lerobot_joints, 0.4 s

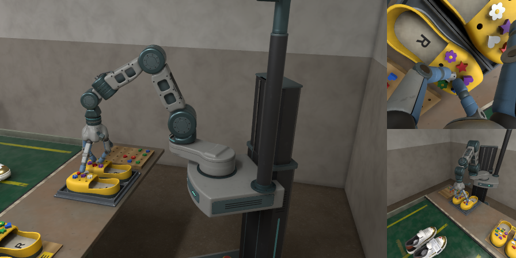R joints 48 -34 17 113 0 50 14, 513 -213 69, 0 0 -100, 88 -48 0, 10, tips 0 -14 157, 117 0 144, 0 15 157, -120 0 142. Torso joints 536. Base. Camera 451 1114 722, -24 -90 -37, -97 25 2
{"j1.pos": 48.5, "j2.pos": -33.8, "j3.pos": 17.0, "j4.pos": 113.0, "j5.pos": -0.2, "j6.pos": 49.9, "j7.pos": 14.0, "grip.pos": 6, "thumb_x.pos": 0.0, "thumb_y.pos": -14.0, "thumb_z.pos": 157.1, "index_x.pos": 117.3, "index_y.pos": 0.0, "index_z.pos": 144.0, "middle_x.pos": 0.0, "middle_y.pos": 15.2, "middle_z.pos": 157.0, "ring_x.pos": -120.1, "ring_y.pos": 0.0, "ring_z.pos": 141.7, "t1.pos": 536.2, "forward.pos": 0.0, "left.pos": 0.0, "turn_left.pos": 0.0}

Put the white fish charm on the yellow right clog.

{"j1.pos": 48.4, "j2.pos": -33.8, "j3.pos": 16.5, "j4.pos": 112.9, "j5.pos": -0.2, "j6.pos": 50.5, "j7.pos": 14.0, "grip.pos": 8, "thumb_x.pos": 0.0, "thumb_y.pos": -15.0, "thumb_z.pos": 157.1, "index_x.pos": 117.2, "index_y.pos": 0.0, "index_z.pos": 144.1, "middle_x.pos": 0.0, "middle_y.pos": 17.1, "middle_z.pos": 157.0, "ring_x.pos": -120.3, "ring_y.pos": 0.0, "ring_z.pos": 141.3, "t1.pos": 536.2, "forward.pos": 0.0, "left.pos": 0.0, "turn_left.pos": 0.0}
